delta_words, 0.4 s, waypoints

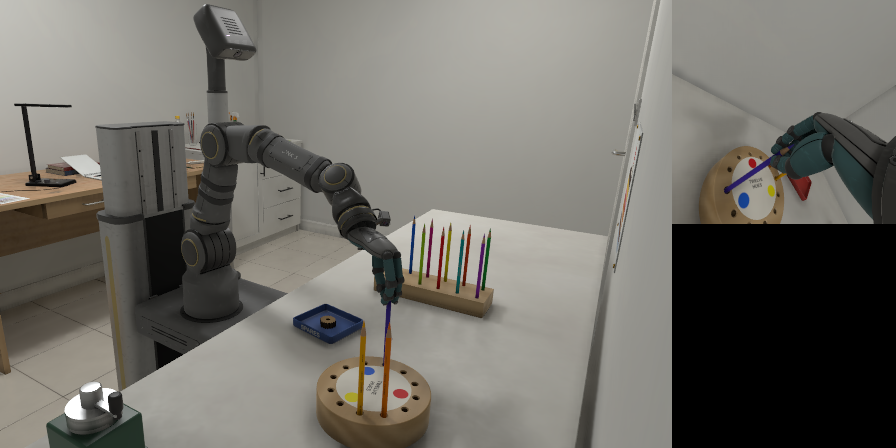R 88 313 679, 12 95 -29, 39 -32 -86, 0, tips 13 33 103, 20 46 105, 5 43 105. Base. Camera 1252, 1 28 96, 100 -3 0

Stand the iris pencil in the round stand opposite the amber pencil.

R right 2 near 4 open 9t500494501i500505500m501509501 B500500500
